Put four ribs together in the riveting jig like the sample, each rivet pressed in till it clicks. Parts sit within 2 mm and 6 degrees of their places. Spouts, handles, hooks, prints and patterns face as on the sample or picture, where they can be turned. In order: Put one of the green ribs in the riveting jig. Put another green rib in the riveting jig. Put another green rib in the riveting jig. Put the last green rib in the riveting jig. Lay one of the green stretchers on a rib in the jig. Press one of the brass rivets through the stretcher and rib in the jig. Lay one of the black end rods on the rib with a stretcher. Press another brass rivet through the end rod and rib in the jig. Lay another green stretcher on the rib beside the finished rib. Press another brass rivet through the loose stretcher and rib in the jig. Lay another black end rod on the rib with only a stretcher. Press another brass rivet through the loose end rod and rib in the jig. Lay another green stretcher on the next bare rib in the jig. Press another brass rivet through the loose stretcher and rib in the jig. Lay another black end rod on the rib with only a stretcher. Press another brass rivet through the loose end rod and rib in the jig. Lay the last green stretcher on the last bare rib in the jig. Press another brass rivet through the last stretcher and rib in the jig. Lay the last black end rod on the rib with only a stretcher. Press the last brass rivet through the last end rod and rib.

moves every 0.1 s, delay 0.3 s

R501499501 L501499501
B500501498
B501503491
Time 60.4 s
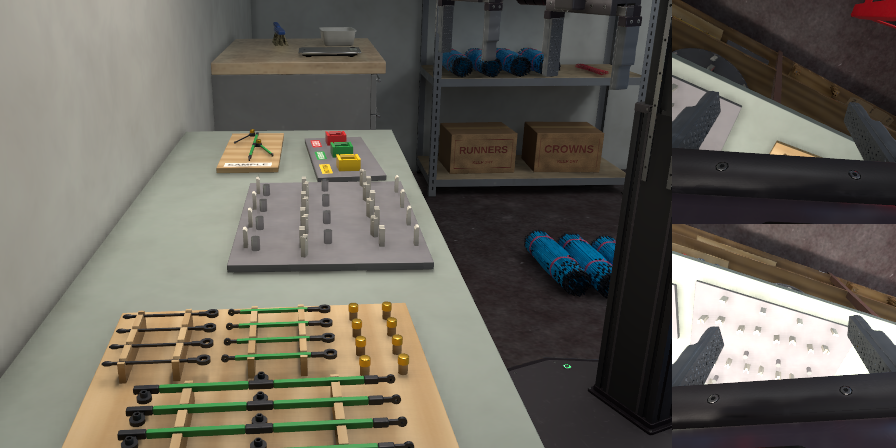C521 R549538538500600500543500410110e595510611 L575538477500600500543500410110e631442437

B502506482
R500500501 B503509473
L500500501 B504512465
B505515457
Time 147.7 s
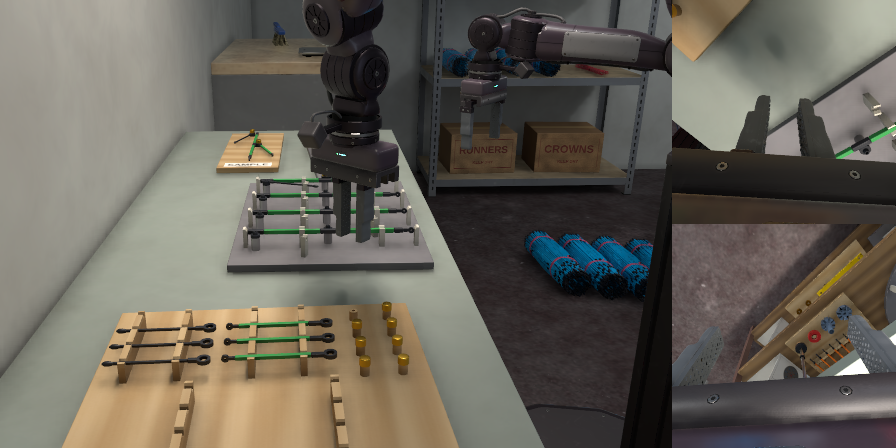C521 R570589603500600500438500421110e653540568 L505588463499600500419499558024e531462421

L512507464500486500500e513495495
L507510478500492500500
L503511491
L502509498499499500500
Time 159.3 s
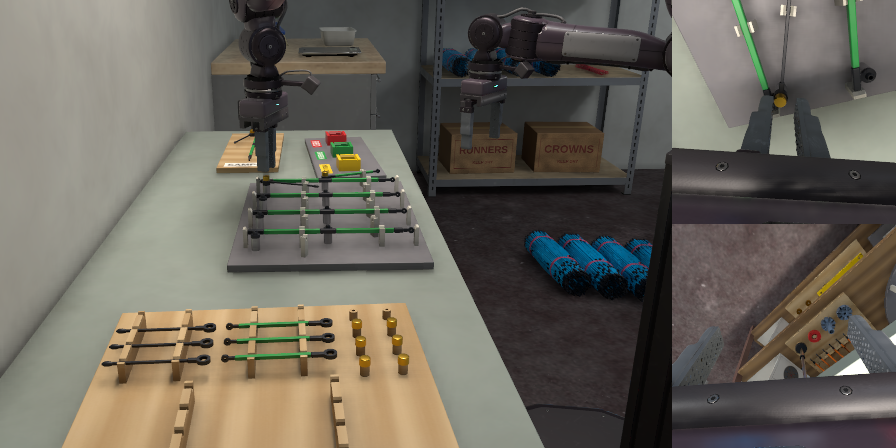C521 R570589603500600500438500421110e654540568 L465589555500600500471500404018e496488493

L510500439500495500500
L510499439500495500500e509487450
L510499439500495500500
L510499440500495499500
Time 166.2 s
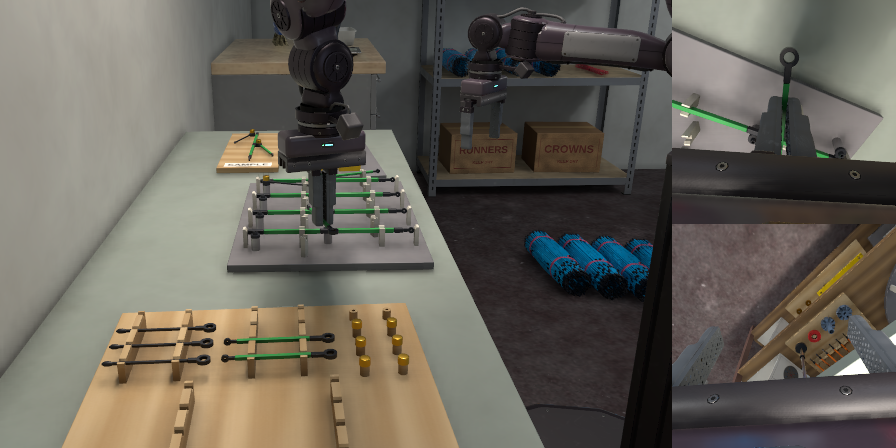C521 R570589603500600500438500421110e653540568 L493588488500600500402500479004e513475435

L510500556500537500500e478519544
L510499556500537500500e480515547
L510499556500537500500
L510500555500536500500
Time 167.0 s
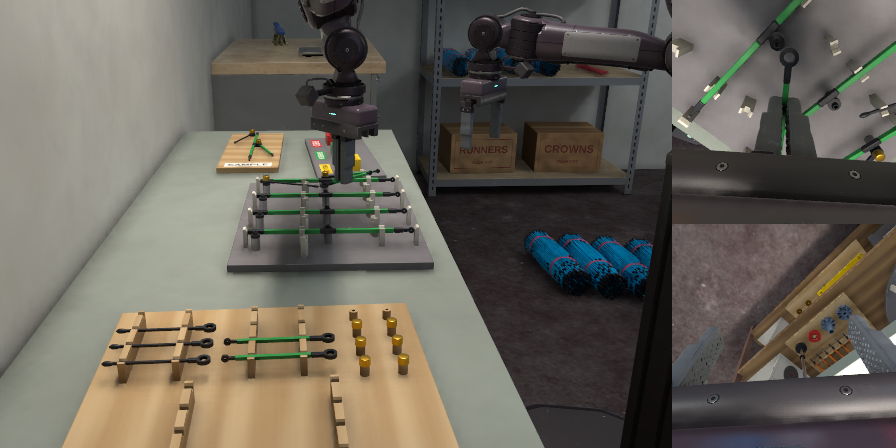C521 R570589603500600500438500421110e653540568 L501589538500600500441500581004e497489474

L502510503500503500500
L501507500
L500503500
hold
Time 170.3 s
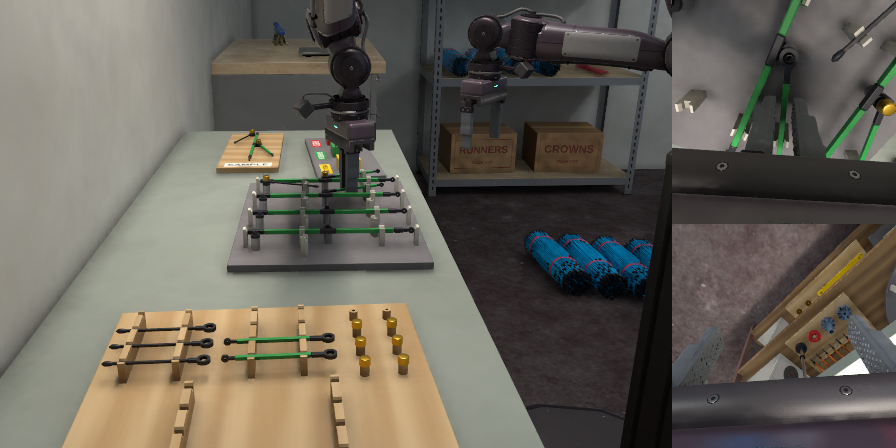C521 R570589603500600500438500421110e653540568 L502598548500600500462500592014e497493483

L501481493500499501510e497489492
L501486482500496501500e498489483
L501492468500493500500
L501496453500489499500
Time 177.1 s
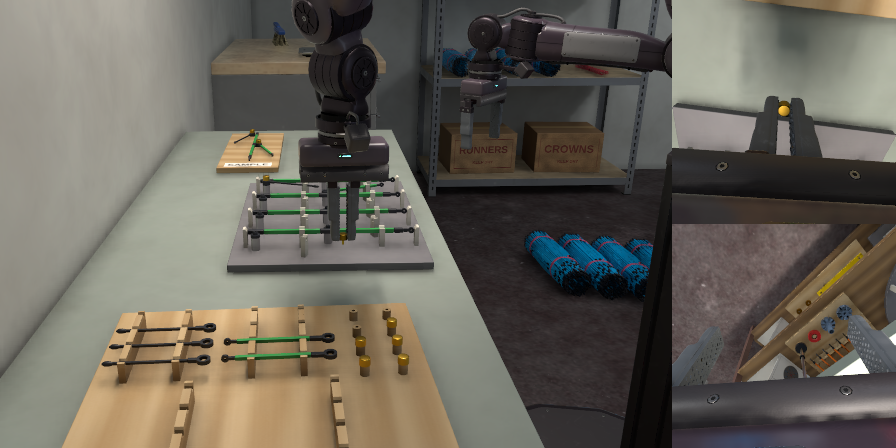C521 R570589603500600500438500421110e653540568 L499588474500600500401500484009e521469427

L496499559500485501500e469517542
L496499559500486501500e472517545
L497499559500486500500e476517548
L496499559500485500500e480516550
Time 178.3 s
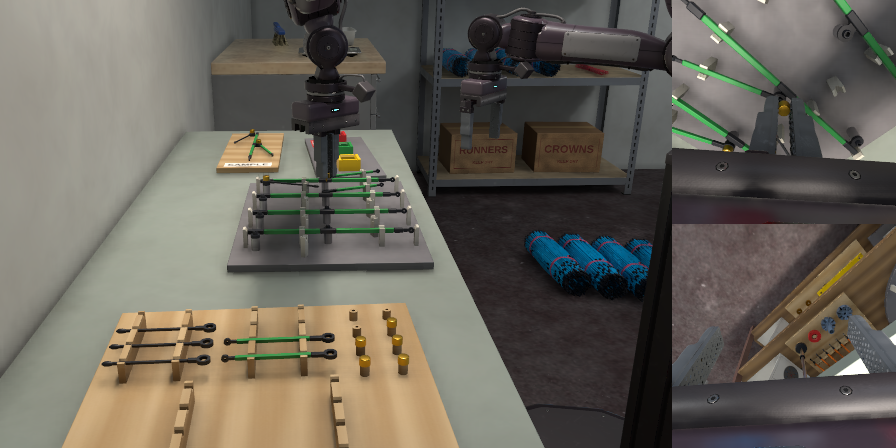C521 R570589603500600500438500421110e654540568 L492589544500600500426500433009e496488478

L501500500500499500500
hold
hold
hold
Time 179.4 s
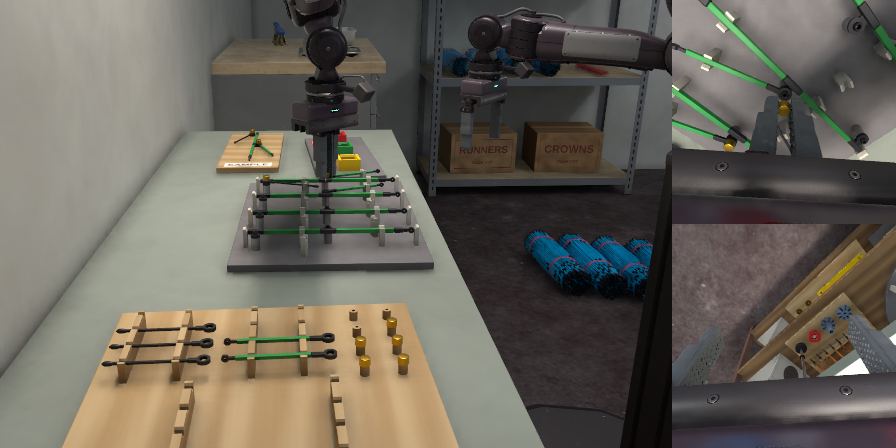C521 R570589603500600500438500421110e653540568 L492589544500600500426500432009e496488478

L502503500
L501506500
L501508500
L501508500
L501508499
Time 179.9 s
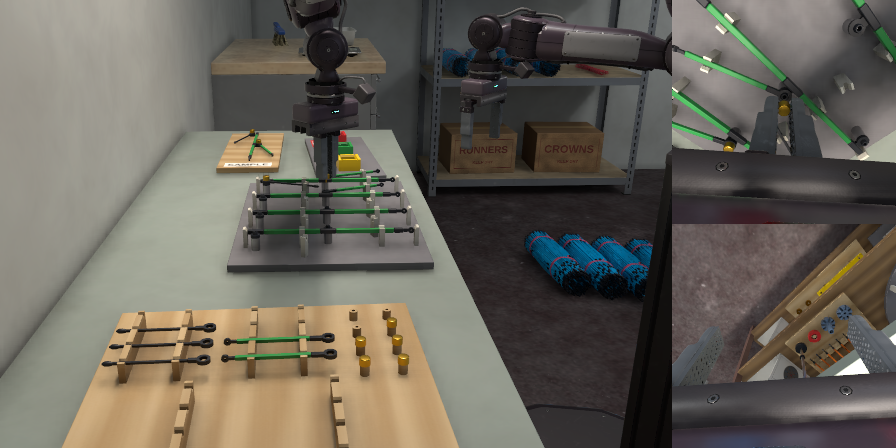C521 R570589603500600500438500421110e653540568 L492590544500600500426500432009e496489478

L501505499
L501502500
hold
hold
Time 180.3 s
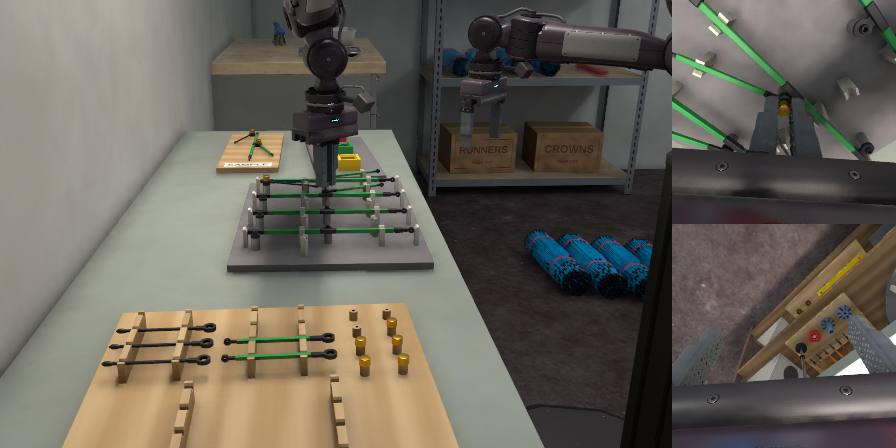C521 R570589603500600500438500421110e653540568 L492594544500600500426500432009e496490479

hold
L502501500
L502504500
L501505500
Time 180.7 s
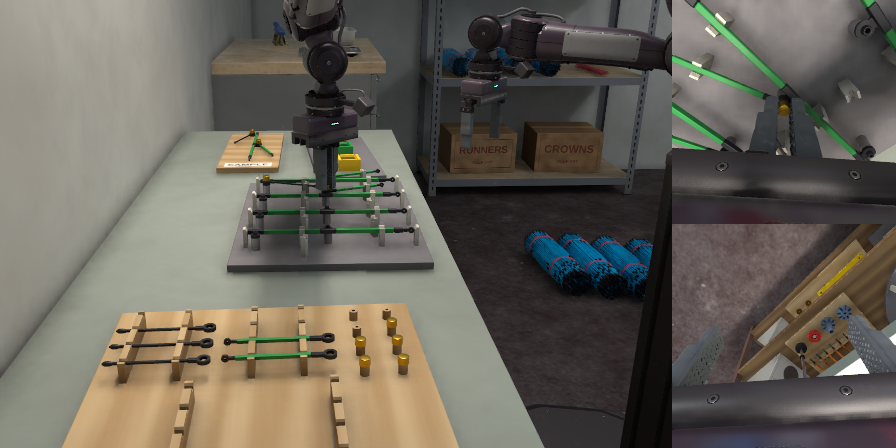C521 R570589603500600500438500421110e654540568 L492595544500600500426500432009e496490479

L501507500
L501508500
L501509499
hold
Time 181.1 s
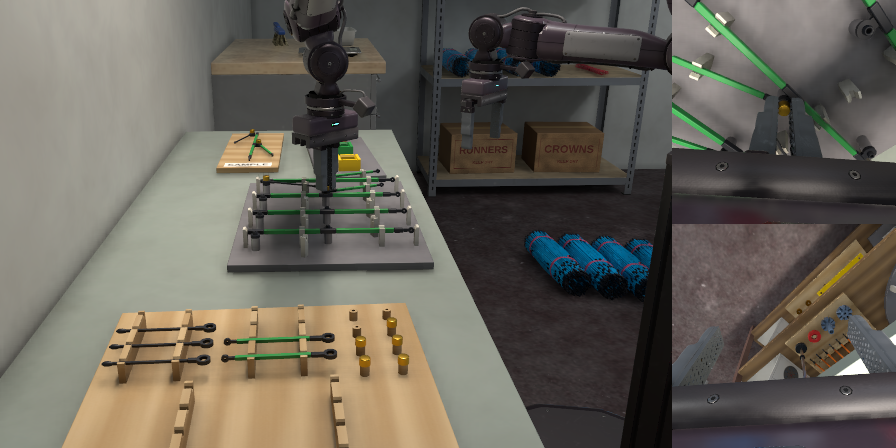C521 R570589603500600500438500421110e653540568 L492595544500600500426500432009e497491479

hold
L501506499
L501503499
L502501499
L502500499
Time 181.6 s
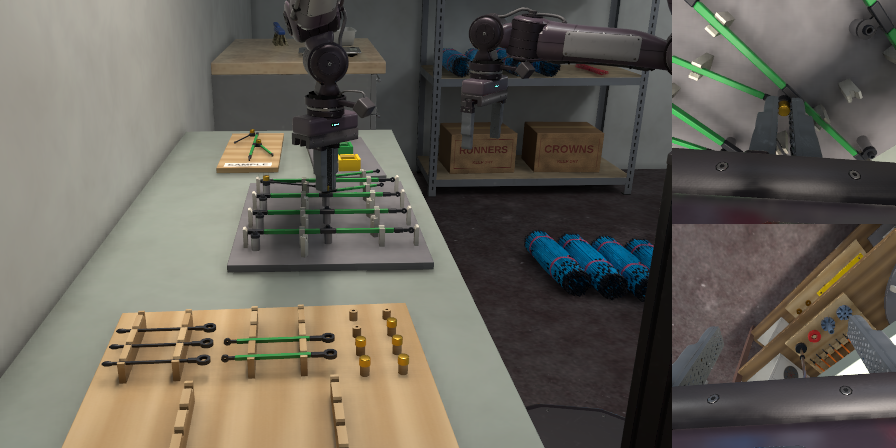C521 R570589603500600500438500421110e653540568 L492595544500600500426500432009e497491479

L502499500
hold
hold
hold
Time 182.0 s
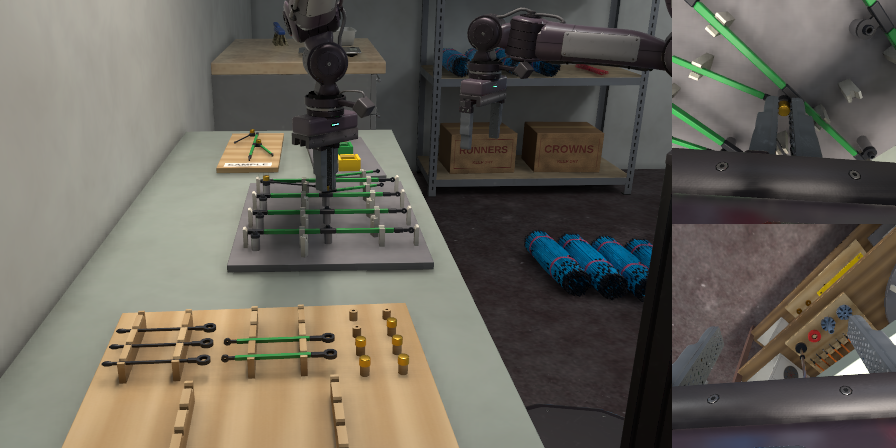C521 R570589603500600500438500422110e653540568 L492595544500600500426500432009e497491479

L501499499500500500510
L501499499500500500508
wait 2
L501499500
L501497500
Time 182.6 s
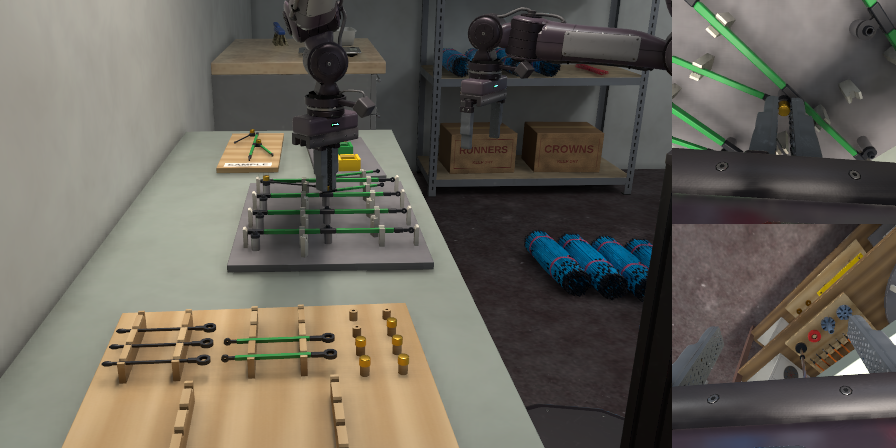C521 R570589603500600500438500421110e654540568 L492595544500600500426500432016e497491479

L501493500
L501488500
L500485498
L497486489500498500500
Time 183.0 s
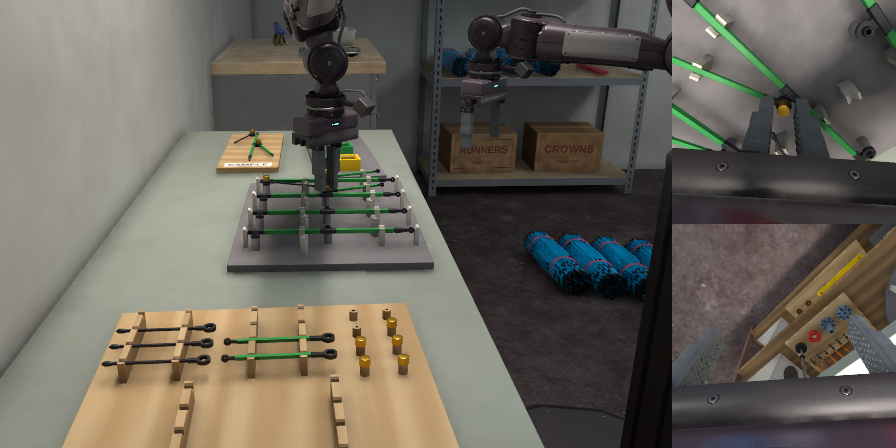C521 R570589603500600500438500421110e654540568 L492594544500600500426500432017e496490478

L494490479500495500500
L489495464500492500500
L485499452500490500500e506488462
L482500446500489500500
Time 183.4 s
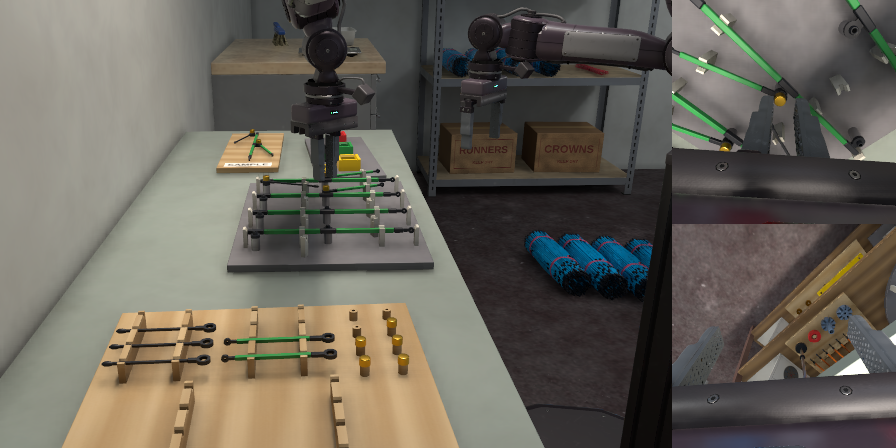C521 R570589603500600500438500421110e653540568 L491589541500600500428500431017e496487473

L482499445500488500500
L482499445500488500500
L482499445500488501500
L482499445500488501500
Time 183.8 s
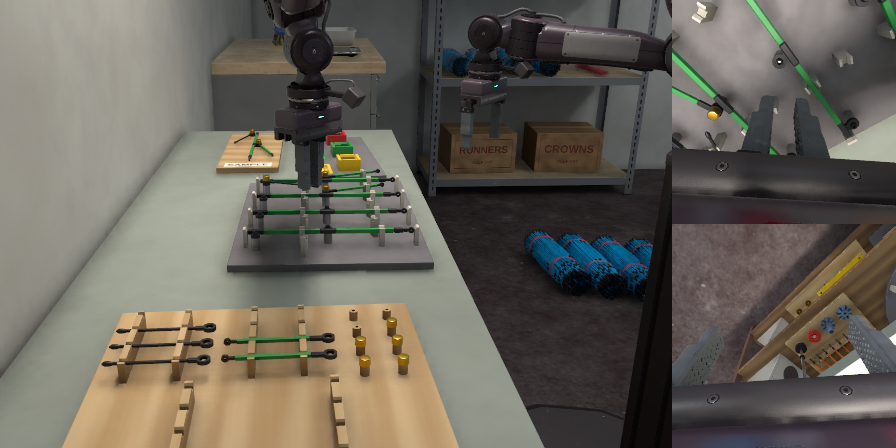C521 R570589603500600500438500421110e653540568 L484588519500600500440500420017e501482455

L482499445500488500500
L482499445500488500500
L483499445500488500500
L482499445500488500500
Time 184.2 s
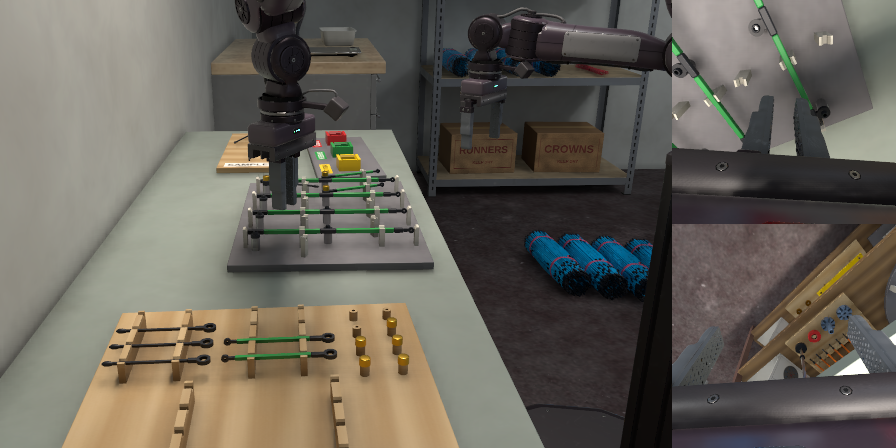C521 R570589603500600500438500421110e653540568 L476588495500600500456500410017e509477440

L482499445500488500500
L482499445499488500500
L482498445499488501500
L482498445500488501500
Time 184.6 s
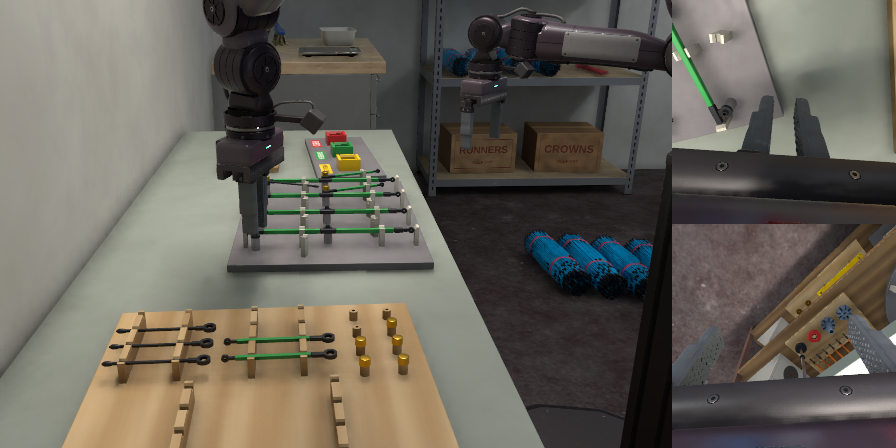C521 R570589603500600500438500421110e653540568 L467588470500600500473500404017e514473433

L483499445500488500500
L483500446500488500500
L484501450500489500500
L488504461500491501500
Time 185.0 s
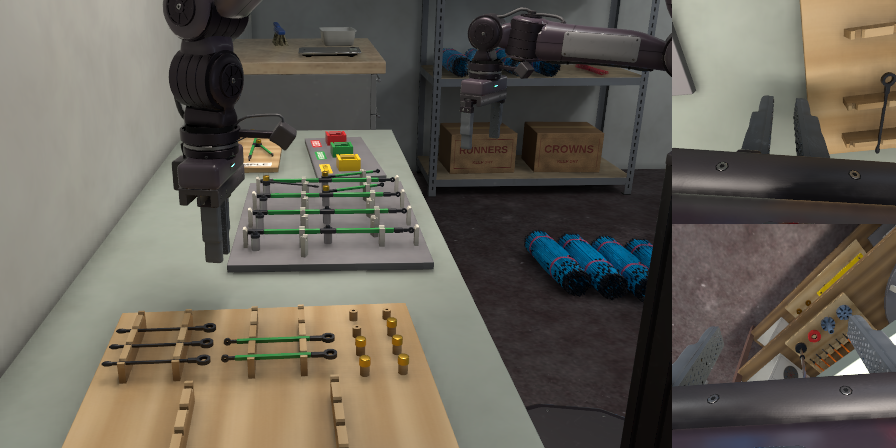C521 R570589603500600500438500421110e653540568 L459588445500600500491500400017e516472432

L492507475499494501500e489509512
L497509487499497500500e491509512
L498508496
L502506498
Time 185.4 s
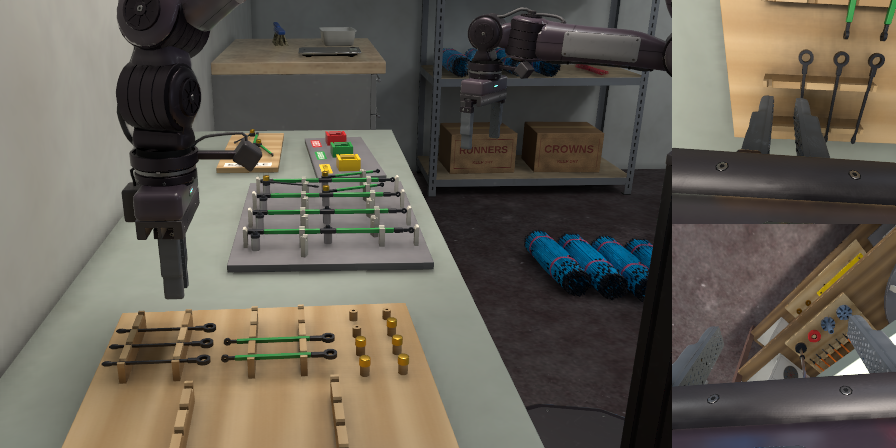C521 R570589603500600500438500421110e653540568 L453590425500600500507500400017e513476435

L502503500
hold
hold
hold
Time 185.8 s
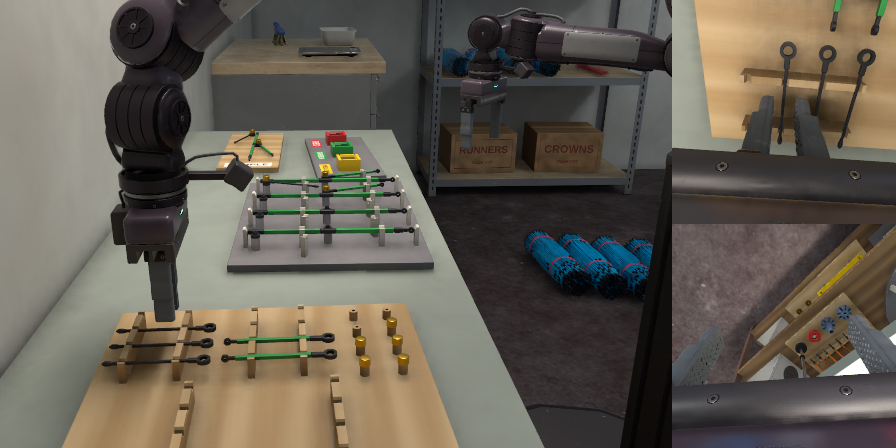C521 R570589603500600500438500422110e653540568 L451594423500600500508500400017e511478438

hold
hold
L501498501
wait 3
L502501501
L502504501
L502508500
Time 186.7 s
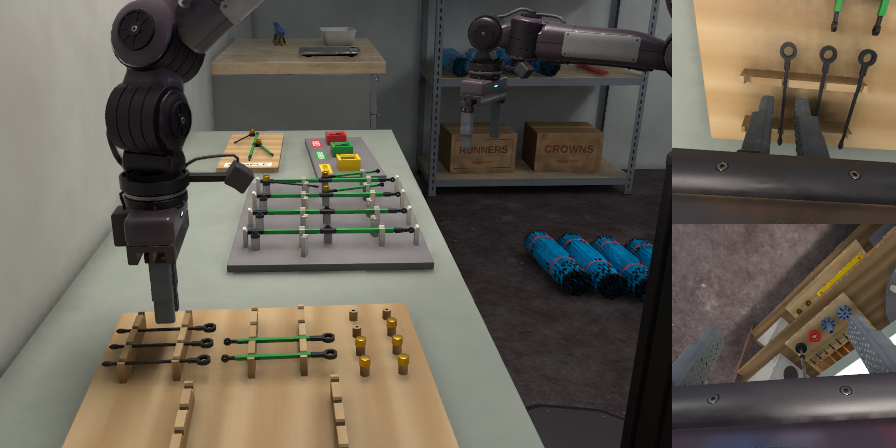C521 R570589603500600500438500421110e653540568 L451594423500600500508500400017e511478438

L502510500
L501508501
L502504500
hold
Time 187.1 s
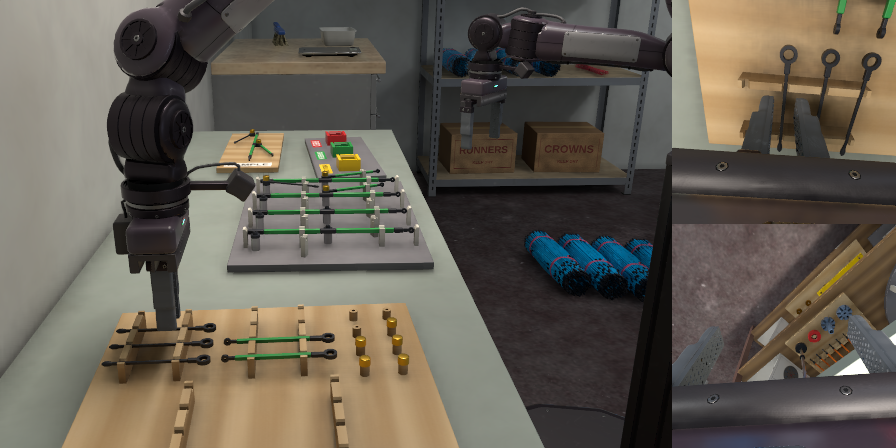C521 R570589603500600500438500421110e653540568 L452597423500600500508500400017e510480439

hold
L501499500500500501482
hold
L502498500500500500500
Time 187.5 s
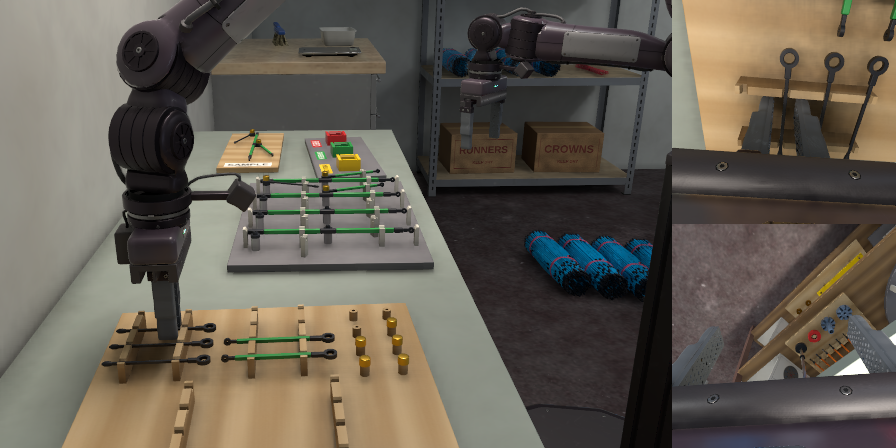C521 R570589603500600500438500421110e653540568 L452599423500600500508500400017e510481440

hold
hold
L501499501
hold
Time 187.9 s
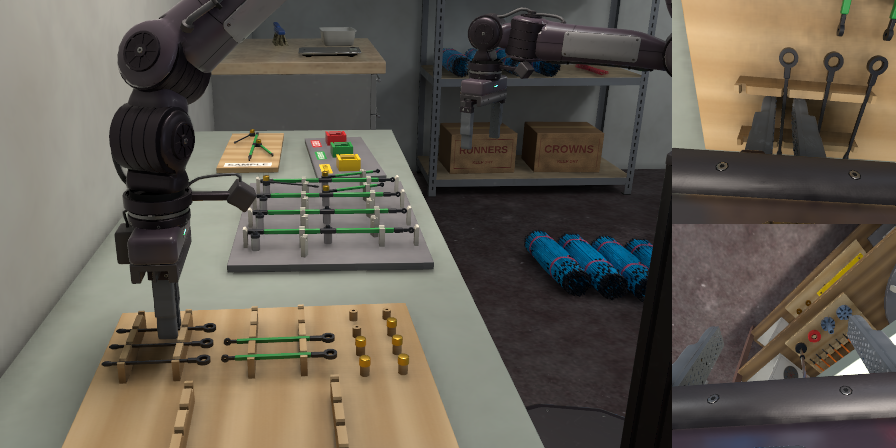C521 R570589603500600500438500421110e653540568 L452599423500600500508500400002e510481439

hold
hold
L502494500
L502489500
L502481501
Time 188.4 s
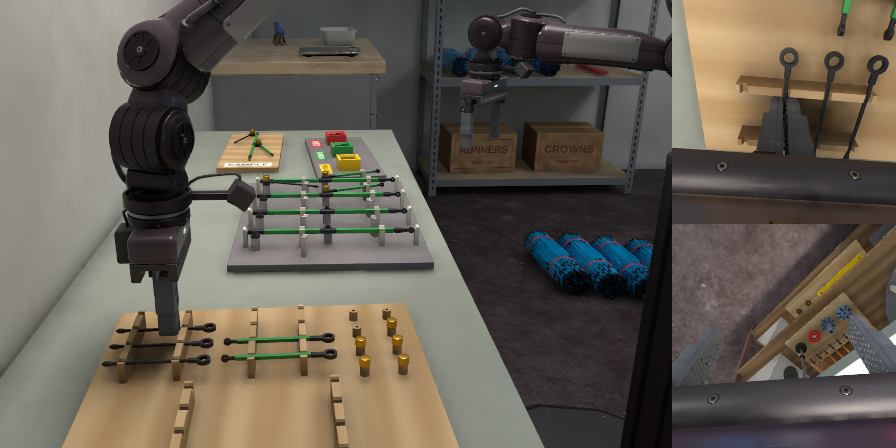C521 R570589603500600500438500421110e653540568 L452599423500600500508500400002e510481440

L502476502500502500500
L503479508500508500500
L505486516500515500500
L507493527500524500500
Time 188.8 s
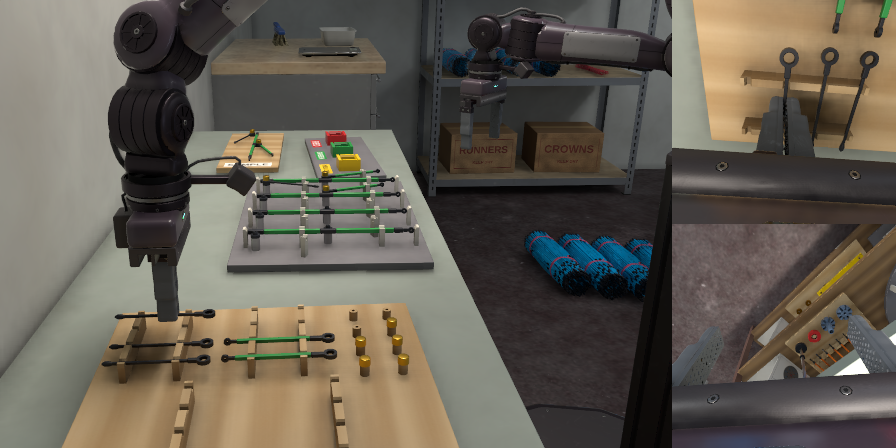C521 R570589603500600500438500421110e653540568 L452592424499600500507500400002e512476436

L509497536500532500500
L511499541500537500500
L512499542500538500500
L511499543500539500500
